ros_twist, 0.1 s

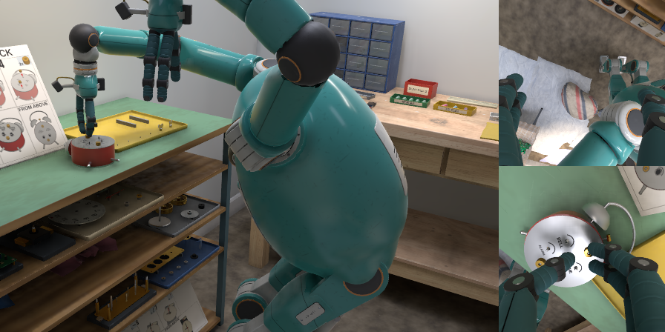R 562 -82 82, 0 0 -100, 52 -85 0, 14, tips 0 -16 146, 12 15 147, -12 15 147. L 248 362 328, 0 0 -100, 0 -100 0, 126, tips 0 75 145, 12 -74 147, -12 -74 147. Base. Camera 14 1334 559, 8 -93 -36, -99 -11 6

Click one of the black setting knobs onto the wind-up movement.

right_twist: {linear: {x: 0.011, y: -0.024, z: 0.041}, angular: {x: 0.00, y: 0.00, z: 0.09}}
right_gripper: {position: 0.016}
right_thumb: {thumb_x: 0.000, thumb_y: 0.000, thumb_z: 0.000}
right_index: {index_x: 0.000, index_y: 0.013, index_z: 0.000}
right_middle: {middle_x: 0.000, middle_y: 0.000, middle_z: 0.000}
left_twist: {linear: {x: 0.000, y: 0.000, z: 0.000}, angular: {x: 0.00, y: 0.00, z: 0.00}}
left_gripper: {position: 0.126}
left_thumb: {thumb_x: 0.000, thumb_y: 0.000, thumb_z: 0.000}
left_index: {index_x: 0.000, index_y: 0.000, index_z: 0.000}
left_middle: {middle_x: 0.000, middle_y: 0.000, middle_z: 0.000}
cmd_vel: {linear: {x: 0.000, y: 0.000}, angular: {z: 0.00}}
